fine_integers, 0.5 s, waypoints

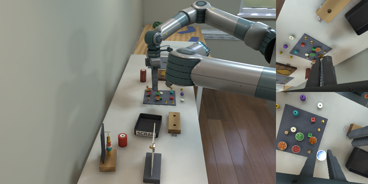R 600 -282 101, -7 12 -99, -18 97 13, 28. L 528 -234 154, 44 -40 -80, 67 74 0, 8. Base. Camera 557 960 722, 9 -88 -46, -99 -11 1
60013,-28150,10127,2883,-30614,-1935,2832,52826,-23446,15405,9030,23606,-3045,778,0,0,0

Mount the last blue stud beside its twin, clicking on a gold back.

56638,-14442,10130,4246,-35347,-5353,35,55332,-4495,19822,7050,29030,-612,0,0,10,4
